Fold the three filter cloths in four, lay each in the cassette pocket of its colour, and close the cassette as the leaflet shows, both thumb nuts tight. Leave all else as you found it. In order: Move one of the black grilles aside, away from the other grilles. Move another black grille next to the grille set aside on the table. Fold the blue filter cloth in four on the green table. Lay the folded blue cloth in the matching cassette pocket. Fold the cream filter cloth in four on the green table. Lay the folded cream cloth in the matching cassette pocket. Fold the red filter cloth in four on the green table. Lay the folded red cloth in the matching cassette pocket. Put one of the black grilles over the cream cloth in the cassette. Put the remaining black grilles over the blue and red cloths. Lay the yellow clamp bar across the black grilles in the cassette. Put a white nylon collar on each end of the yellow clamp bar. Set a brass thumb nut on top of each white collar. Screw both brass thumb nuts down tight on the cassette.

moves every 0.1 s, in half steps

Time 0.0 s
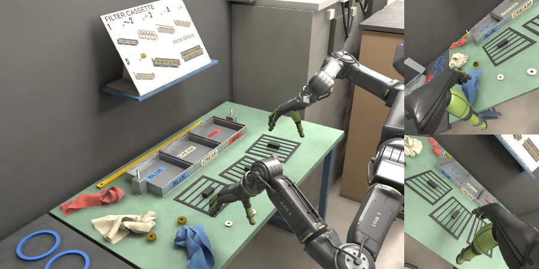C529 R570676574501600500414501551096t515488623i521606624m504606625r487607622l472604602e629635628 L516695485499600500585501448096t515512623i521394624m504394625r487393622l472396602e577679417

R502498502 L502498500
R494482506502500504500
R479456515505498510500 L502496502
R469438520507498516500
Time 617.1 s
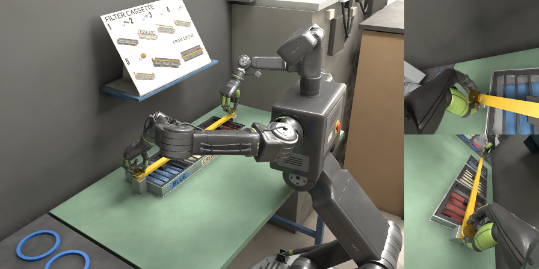C529 R527705686500600499429499430026t515526625i524567625m506567625r490540566l479539560e615656689 L433703563499600499600501499026t515474625i524433626m506433626r490460566l479461559e479636491

Rt501516495m500494497 Lt502485495i499510497m500506497r500500497l500500498
Rr500500497 Lt502479493i498512496m500509496l501500497
Rt501517495i499493498m500493498r500500497l501501498 Lr500500497
R500496496500508500500t501520494i499492498m499492497l501501498e506494500 L502498498502508500500t502479493i498513496r500500497l501499497
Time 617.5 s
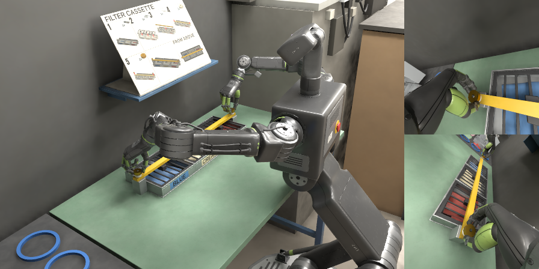C529 R527705686500600499429499430023t516528624i523566625m506567624r490540562l479540556e615656689 L433703563499600499600501499023t515472624i524434626m506434625r490460563l479461557e479636491

R500496496500522500500t502523492i499490497m499491496r500500497l501501498e518492499 L502498498502522500500t503478493m500509496r500500497
R500496498500532500500t502525491i499490497m499490496r500501497l500500498 L502498498500532500500r500500497l500500498
R500496498500534502500l500500498 L502496498500534500500t502476492i498515495m500510496r500500497l500500498
R498496498500536502500t505525491m500489496r500501497l500500498 L500498500500534498500t501477492i498515495l500500498
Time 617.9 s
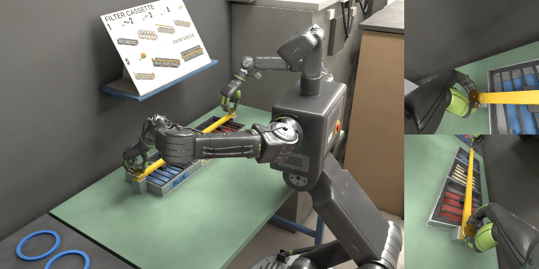C529 R527705686500600499416500445022t512528624i524564624m506567624r490541559l479540554e619655689 L433703563499600499598501479023t517472624i524434626m506434624r491460560l479460554e480637487

R498496500500536502500t507525491l500501498 L502498500500536500500t500478492r500499497l500499498
R498496500500536500500t509524492i498492498r500501498 L502498500502536500500t500479493i498514496m500509497l500499498
R498496502500536500500t510522493i498494498m499489496l500501499 L502498500502534500500
R498496502502536502500t510520493i498495498r499501499 L500498500500534500500t500480493i498513496m500508497r499499499l500499499
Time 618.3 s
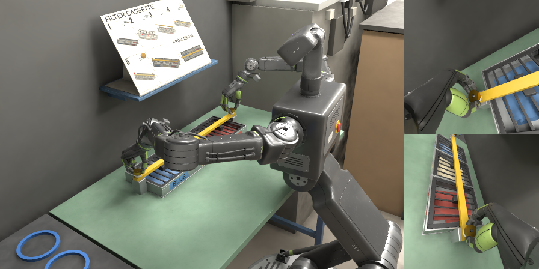C529 R527705686500600499405500468022t510528624i524563624m507568625r490542556l478541552e624655688 L433703563499600500589500454022t517472624i525435625m505434624r491459557l479459552e482639482

R498496502502538502500t511519494m499490496r499502499 L500498500500536500500t499481494e505500490
R498496504500538502500t511518495i499496499m499491497 L502498500500536500500t498482494i498511496m501507497r499498499
R498496504500538502500m499490497 L502498500500534500500
R498496504500538500500t512521493i498495498m499489496 L502498500500534500500t496483495m501506498
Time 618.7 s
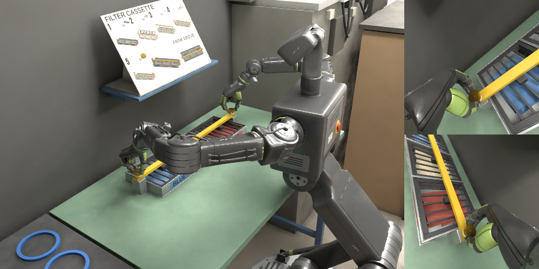C529 R527705686499600500400499494023t512528624i524565625m506566624r490543556l478542551e627654687 L432703563499600500574500433022t518472624i525435625m505435624r490458556l478459551e483639479

R500496498500536500500i498492497m499493497 L502498500500536500500t496481494m501507498
R502496496500536500500t510520494m499495498 L500498498500536500500t497478493i498510497m500509497
R500496494500536500500t510522493i498489497m500493498 L498498496502536500500
R500496494500536500500t511524492i498487497m500491497e494494502 L498498494502536500500i498508498
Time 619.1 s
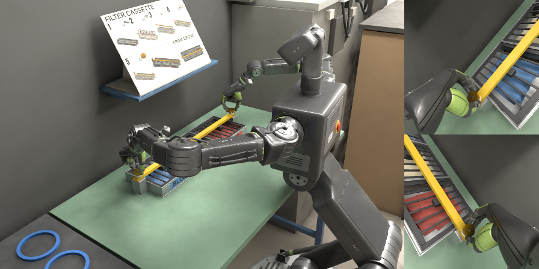C529 R527705687500600500402500520022t511529623i524566625m506566624r490543556l478542551e627654687 L433703564500600500554500416021t518472624i524438624m506435624r490457556l478458551e483642479

R500496494500538500500t513524491i497487496 L498498496500534500500t495479493
R500496496500538500500t515523492i497488496 L498498496500534500500t493481494i499508498m501508497
R500496496500536500500t517522493i497490497 L498498496500536500500t491482494m501506498
R500496496500536500500t517520494m500492497 L498498496500536500500t490484494i499507498
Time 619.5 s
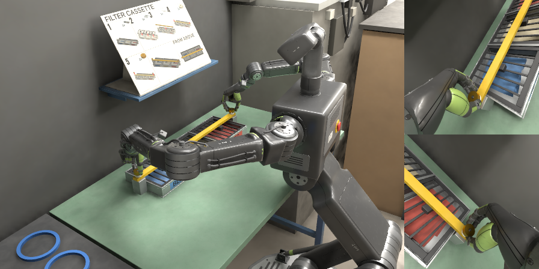C529 R527705687499600500411499545022t509529623i524566625m506566624r490543556l478542551e625654688 L433703564500600500531501405020t521471624i524437625m506435624r490457556l478458551e482644480

R500496494500538500500t517519494i497491497m500493497 L498500496500536500500t490485495i499506498m500505498
R495496490500538500500t516517495i498488496m500498499 L498500496500536500500t489486495m500504498
R493496488500536500500t514514496i498489497m500501501 L496500494500536500500t488486495i500504499
R493496486500534500500t514513496e466494506 L492498495500536500500t489485495i500501500m500506498
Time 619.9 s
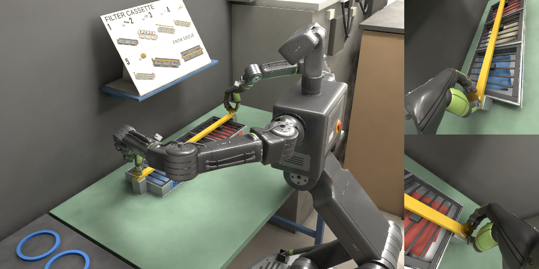C529 R528705687499600500426499567020t511530623i523567625m506563623r490543556l478542551e621654688 L434703564500600500505500400018t520470623i523441624m506435624r490457556l478458551e480647483

R491496489500536500500i498489497 L490498497500536500500t489485495i500501500m500507498e488504529
R493498492500536500500m500497499 L490498497500536502500i500502499m500508497e488498531
R494498494500536500500t509516495i499487496m500495498 L488498499500534502500
R494498496500536500500t510518494m500494497 L488498499500534500500t487490496i500501500
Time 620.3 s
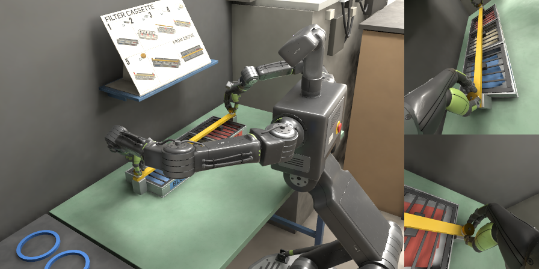C529 R528705686499600500446499584023t514529624i523568625m506566625r490543556l478542551e615654689 L434703563500600501479501402015t522467623i523441624m506435624r490457556l478458551e478648488

R494498496500536500500t511520493i498486495m500492497 L488498499500536500500t487491496m500507497
R494498496500536500500t512521493i498486496e462494503 L490498499500536502500t487493497m500506498
R496498496500536500500t514522492i497485495m499491497 L490498499500536502500t493490497i499506498m500507498
R496496496500530498500t516523491m499490496 L490496501500528500500t493492498i499505499
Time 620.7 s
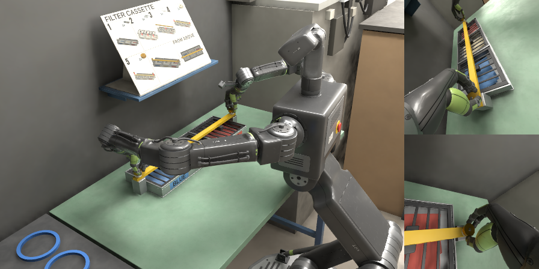C529 R527705686499600501468499595022t510530623i525567625m506566624r490543556l478542551e608653690 L434703563500600501454501411013t525465622i523441624m506435624r490457556l478458551e475649495

Rt517522492m500491497
R498498500500506500500t514521492m501492497 L492498499498504502500t490495499m500506499
Rt506522492m501491496 Lt489498500i499502500m500504500
Lt488501501i500501500m500503500
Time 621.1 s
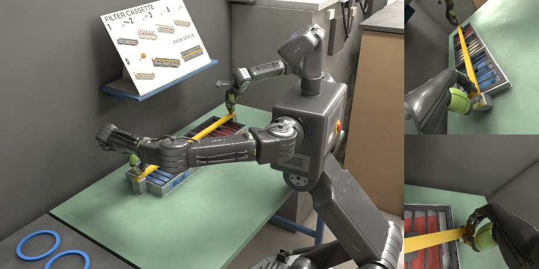C529 R527705686499600500474499597022t520530624i524567625m505566624r490543556l478542551e606653690 L434703563500600501449501414012t527465622i523441625m506435625r490457556l478458551e475650498

Rt502511497i498492498m500495498 L492498499t490502501i500499500m500502499r500500501
Rt501500500i500499500m500500501 Lt489509501i500492500m500496499r500501504l501502502
Rt500498500i500502500m500502500 Lt491517502i501485501m500489500r500502508l501502506
Rt501496500i500504500m500504500 Lt490519502i500483501m500487501r500501506l500501505
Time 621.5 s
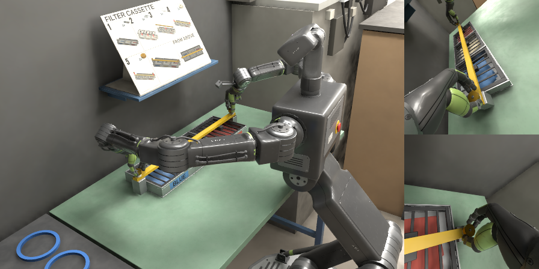C529 R527705686499600500475499597026t519527624i524568625m505568625r490543556l478542551e606653690 L433703563499600501449501414033t520477625i524430626m506428625r490459562l479461555e475650498

R500498498t500489500i500511500m500511500r500499502l500499501 Lt490515500i500489500r500500503l500501503
Rt497487500i500510500m501512500r501496503l500500503 Lt495506500m500496500r500500502l500500502
Rt496490500i500506500m501507500r500499505l500499504 Lt498501500r500500502
Rt497496500m501502500r500499504 Ll500500502
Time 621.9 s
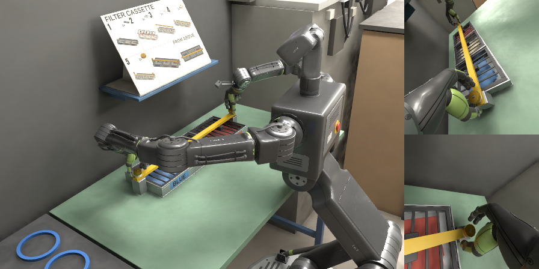C529 R527705686499600500475499597049t517514624i524578625m506579625r490541560l478541555e605653690 L433703563500600500449500414049t515485625i524422625m506422625r490459565l478461558e475650498

Rt498500500r500501505l501497504 Lr500500501
Rr500499505l501498503 Lr500501501l500500502
R502500500500492500500l501499503 L502498500500492500500l501500501
R502498500500478500500r500500502 L502498500500478500500
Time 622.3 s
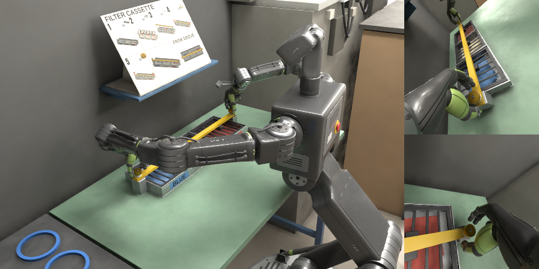C529 R527705686500600500471500596048t515515624i524578625m506579625r490540565l479539558e606653690 L433703564500600500453500412048t515485625i524422625m506422625r490460566l479461560e475650497

R504498500500470500500r500500501l500500501 L502498498500468500500
R504496500500466500500l500500501 L502496498500466500500
R502498498500464500500 L502496498500464500500
R500498500500466500500 L502498500500464502500
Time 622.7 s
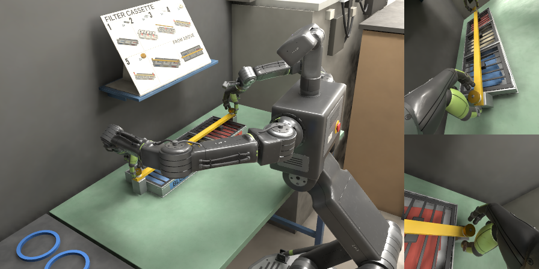C529 R527705686500600500450500587048t515515624i524578625m506579625r490540566l478539559e613654689 L433703563500600500474500403048t515485625i524422625m506422625r490460566l479461560e477649490

R500498500500466500500 L502500500500466502500e510490473
R502498500500466502500 L502498500502466500500
R502498500500466502500 L500496498502466500500
R502498500500466500500 L502498498500466502500
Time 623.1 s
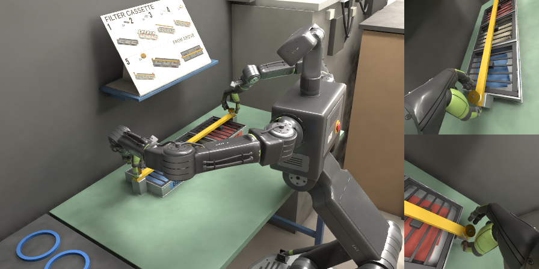C529 R527705686500600500427500568048t515515624i524578625m506579625r490540566l478539560e619654689 L432703563500600500503500400048t515485625i524422625m506422625r490460566l479461560e480647484

R502498500500466500500 L502496500500466502500
R502498500500466500500 L502498500500466500500e509484485
R502498500500466500500 L500498500500466500500
R502498500500466502500 L502498500500466500500
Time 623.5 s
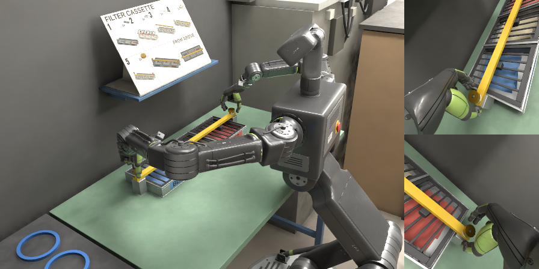C529 R527705686500600500414500550048t515515624i524578625m506579625r490540566l478539560e624654688 L433703563500600500526500403048t515485625i524422625m506422625r490460566l479461560e482644481

R502498500500466502500 L502496498500466500500
R502498498500466500500 L502496498500466502500
R502496498500472500500 L502498500500472502500
L502498500
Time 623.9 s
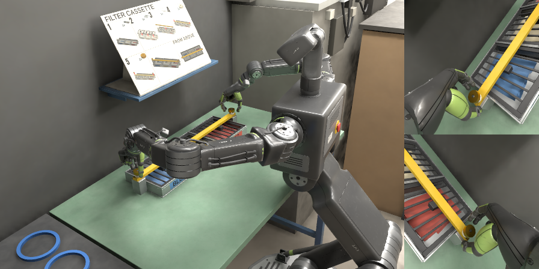C529 R527705686499600500404500527048t515515624i524578625m506579625r490540566l478539560e627654687 L433703563499600500549501413048t515485625i524422625m506422625r490460566l479461560e483642479

R502498500
hold
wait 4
R504498500
hold
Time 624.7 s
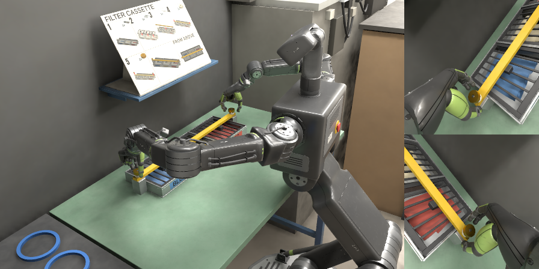C529 R527705686499600500404500527048t515515624i524578625m506579625r490540566l478539560e627654687 L433703563499600500549500413048t515485625i524422625m506422625r490460566l479461560e483642479

R502498498
hold
Rm500501500 Lt500498500
R502498500500508500500t500507500i499497500m500498500l501500499e496494502 L500498498500506500500t500494499i500503500m500503499l500500499
R502498500500516500500t500504500i500496500m500496500l501500500e494494502 L502498498500514500500t500496500i500504500m500504500l500500501
R500496498500518500500t500508500i499496500m500497500 L502500500500518500500t500490498i500505499m500505499r500500499l500500499
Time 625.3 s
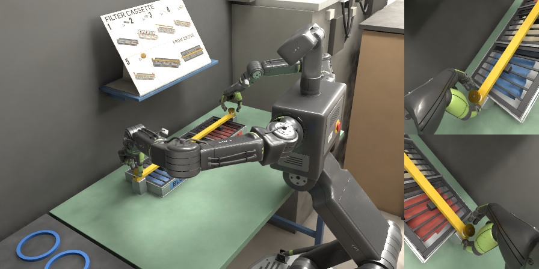C529 R527705686500600500405500533042t515519624i524576625m506577625r490540566l479539559e627653687 L433703563499600500544500410041t515481624i524424625m506424625r490460566l479461559e483642479

R500498498500518500500t501520496i499490499m500490498r500500497l500501498 L502500500500518500500t500501500i500501500m500502500r500500501l500500501
R502496500500512500500t500504500i500498500m500498500r500501500l500501500 Lt500502500
R502498498t499494501i501502501m500501501r500500501l500500501 Lm500499501r500500501
Rt499490502i501505501
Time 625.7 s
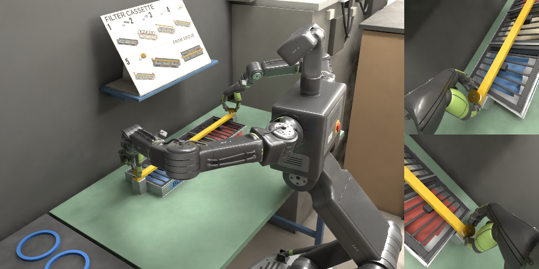C529 R527705686500600500409500541032t515525624i524572625m506573625r490541565l479540559e626653688 L433703563499600500537500407040t515480624i524425625m506426625r490460567l479461560e482643479

Rt500502501i500495500m500495501 Lt500495500i500506500m500505500
R502498500t500511500i500488500m500488500 Lt500488500i500512500m500512500
Rt500508500m500488500 Li500512500m500512500
Rt500506500i500494500m500498500 Lt500496499i500501499m500501499r500500499l500500499
